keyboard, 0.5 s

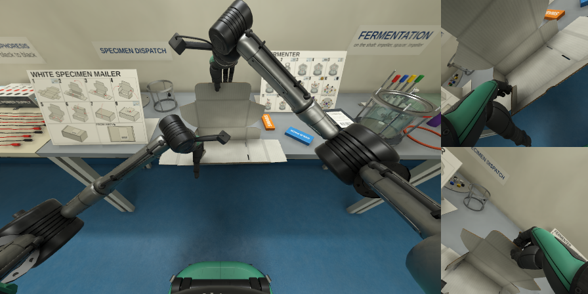R -9 225 464, 0 99 16, -12 -15 98, 0, tips 17 54 120, 21 67 125, 4 66 124, -13 65 121, -27 66 109. L -77 416 317, 1 99 -12, 0 -12 -99, 96, tips 15 12 123, 21 -102 125, 4 -106 125, -13 -107 122, -28 -103 103. Base. Head 0 40. Camera 1297, 0 73 68, 100 0 0

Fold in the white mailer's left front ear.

L> d11 s7 k1 q1 index 0 5 2
